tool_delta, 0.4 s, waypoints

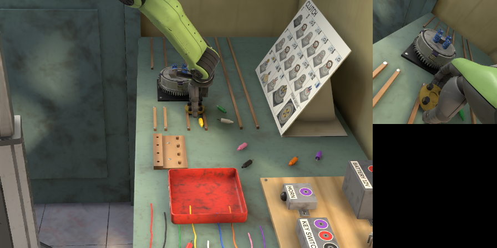R 49 794 1382, 0 100 0, 2 0 100, 54, tips 15 10 125, 24 79 125, 7 79 125, -10 42 57. Base. Camera 814, 2 53 85, 100 -3 0

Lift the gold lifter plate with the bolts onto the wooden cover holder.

R500501503500499501485t500507500i500497500m500496500r500500500
